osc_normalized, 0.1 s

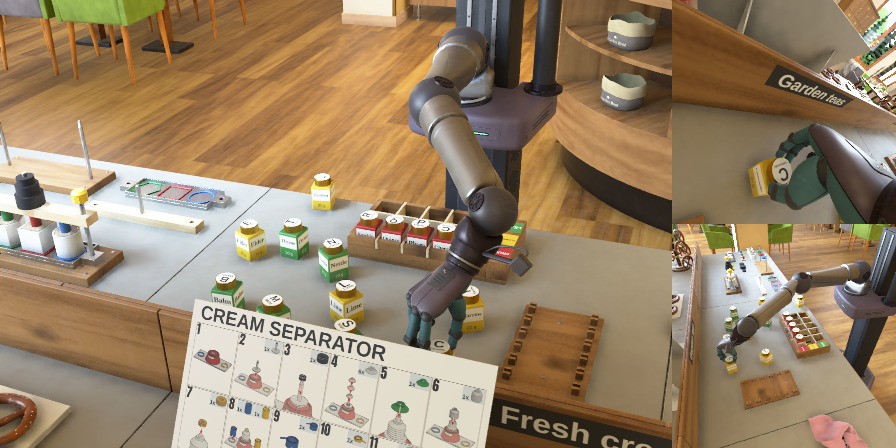R 773 270 75, 1 0 -100, 87 -49 0, 34, tips 15 20 125, 25 69 126, 7 68 126, -10 40 66, -21 39 60. Base. Camera 1737 701 881, -74 -47 -48, -51 86 -5

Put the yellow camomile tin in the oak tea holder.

[0.003, 0.001, 0.008, 0.000, 0.000, 0.000, 0.63, 0.000, 0.032, -0.005, 0.001, -0.034, 0.001, 0.000, 0.019, -0.005, 0.000, 0.000, 0.000, 0.000, 0.000, 0.000, 0.000, 0.000, 0.000]
